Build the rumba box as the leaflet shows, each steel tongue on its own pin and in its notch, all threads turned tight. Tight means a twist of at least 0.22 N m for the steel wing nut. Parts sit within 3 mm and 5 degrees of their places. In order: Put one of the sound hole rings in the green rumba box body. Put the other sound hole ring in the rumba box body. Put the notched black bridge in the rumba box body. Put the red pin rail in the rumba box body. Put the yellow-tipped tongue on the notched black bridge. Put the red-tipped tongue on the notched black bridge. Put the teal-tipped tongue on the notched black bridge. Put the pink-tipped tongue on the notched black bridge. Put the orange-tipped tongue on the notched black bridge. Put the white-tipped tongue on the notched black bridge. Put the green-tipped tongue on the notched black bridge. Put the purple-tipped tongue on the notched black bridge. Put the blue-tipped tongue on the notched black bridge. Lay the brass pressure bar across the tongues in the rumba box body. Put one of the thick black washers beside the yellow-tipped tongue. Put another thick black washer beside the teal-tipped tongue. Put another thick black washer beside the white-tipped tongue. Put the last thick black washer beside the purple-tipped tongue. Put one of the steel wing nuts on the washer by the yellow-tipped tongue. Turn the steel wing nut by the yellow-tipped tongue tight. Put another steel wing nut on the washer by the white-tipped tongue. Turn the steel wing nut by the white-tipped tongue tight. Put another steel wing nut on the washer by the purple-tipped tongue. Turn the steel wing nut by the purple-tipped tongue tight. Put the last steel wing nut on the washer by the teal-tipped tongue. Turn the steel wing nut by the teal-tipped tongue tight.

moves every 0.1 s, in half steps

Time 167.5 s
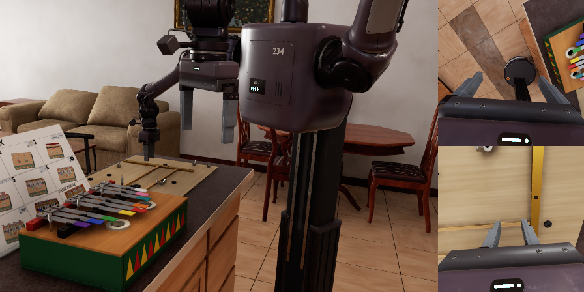C515 R431626679501600501531499595040e482517640 L497541428501600501437500578110e572457430

B467478500
B473483500
B486491500
hold
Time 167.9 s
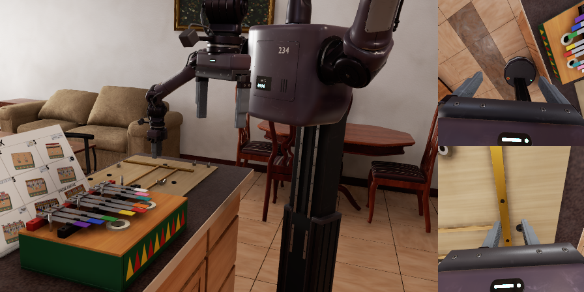C515 R436628695500600499531501595040e486517653 L503538445500600499437501578110e576457443

hold
hold
hold
hold
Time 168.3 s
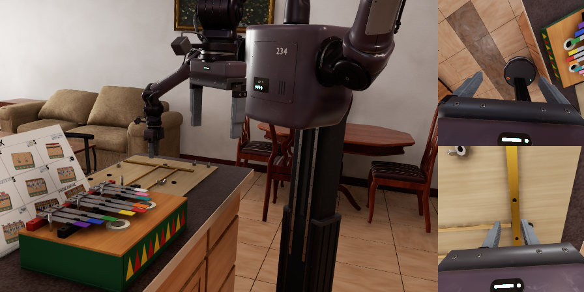C515 R434626689501600501531499595040e485516652 L500541438500600501437500578110e576457442

hold
hold
hold
hold
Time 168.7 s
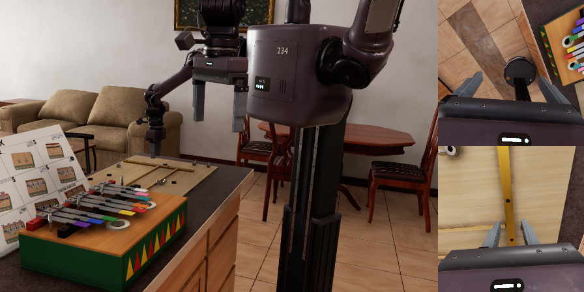C515 R435627692500600500531500595040e486517653 L501540442500600500437500578110e576457442

R495496503504502503500e505528497 L501502492
R501508506e509560495
R512520498498500500500e508564489
R513522496e496550487
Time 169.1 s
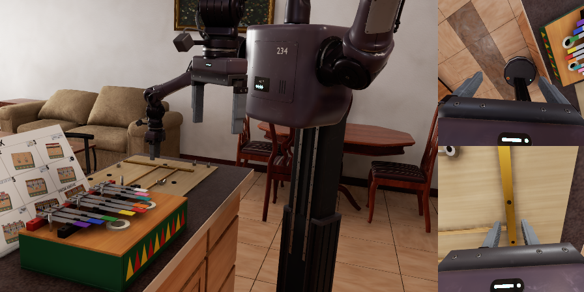C515 R435630692500600500532500595040e488526651 L501540441500600500437500578110e576457442

R507522497e490544484
R503528496e481546477
R505532495e474544474
R505522495500500500500e479526479
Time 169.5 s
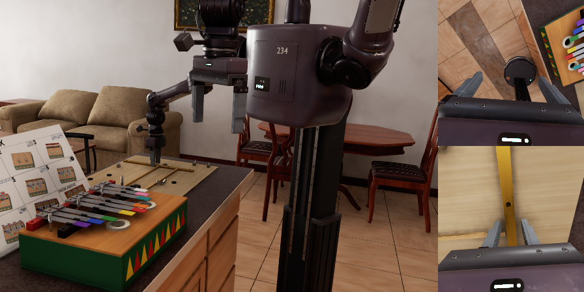C515 R435636691500600500532500595040e485535647 L501540440500600500437500578110e576457442

R505510497e485512490
hold
hold
R504496499500500500460
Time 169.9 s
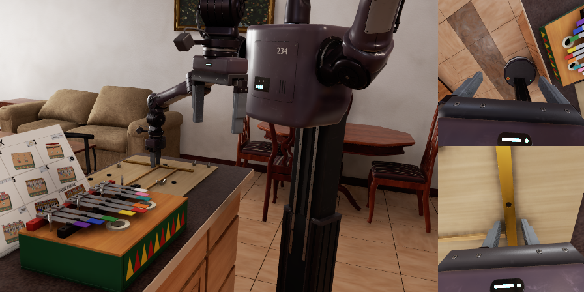C515 R435637692500600500531500595040e483537645 L501540441500600500437500578110e576457442

hold
hold
hold
hold
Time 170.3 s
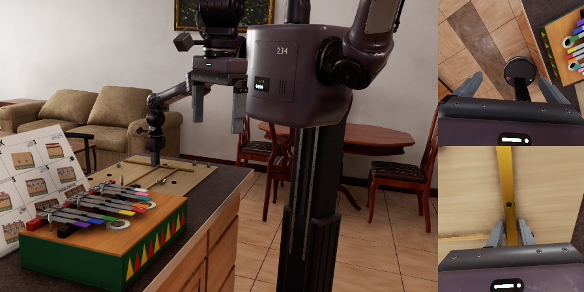C515 R435637691501600500531500595030e483537645 L501540441500600500437500578110e576457442

hold
hold
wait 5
R504496501
R506496503
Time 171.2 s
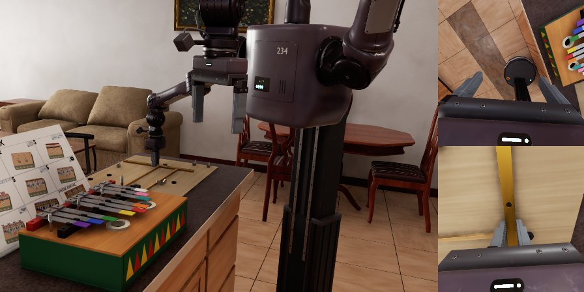C515 R435637691501600500531500595020e483537645 L501540441500600500437500578110e576457442

hold
hold
hold
R505472495
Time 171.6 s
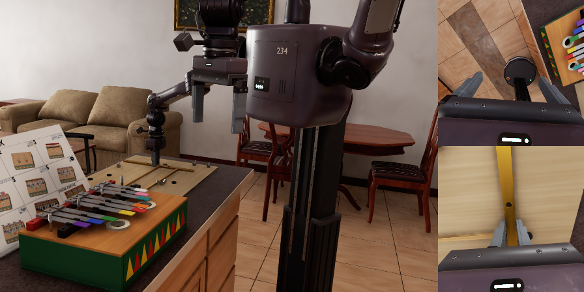C515 R435637692501600500531500595020e483537645 L501540441500600500437500578110e576457442

R506450487500498500500
R512448463500492500500
R515456440500486500500
R515458425500480500500
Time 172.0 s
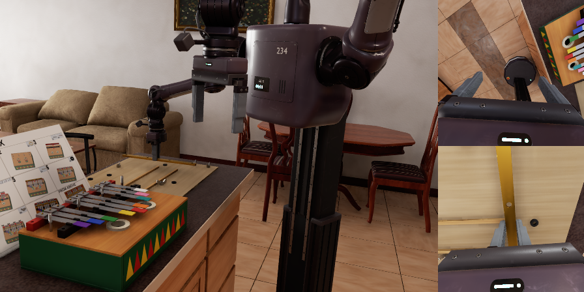C515 R437628685501600501526499596020e498533653 L501540441500600500437500578110e576457442

R514462409500476502500e554484518
R515468397500474502500e541464520
R518470392498472500500e526452518
R518470392498472498500e508442515
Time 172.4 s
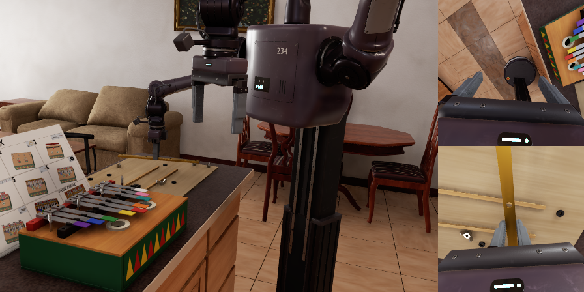C515 R440620661500600501505499600020e509527657 L501540441500600500437500578110e576457442

R516468391498472500500e496442512
R517470389498470500500e487456506
R512470391498470500500e475460502
R508468392498472500500
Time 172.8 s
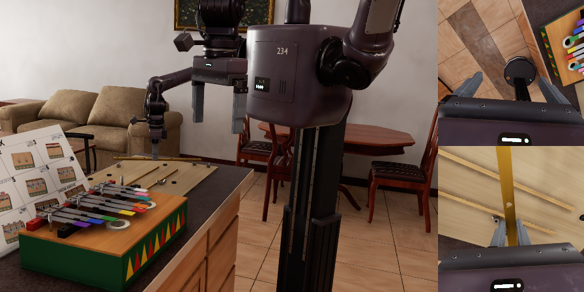C515 R442614638500600501483499599020e507516659 L501540441500600500437500578110e576457442

R508468392498472498500
R506468394500472500500e451478493
R504468393500472500500e441478489
R506468394500472500500e430480481
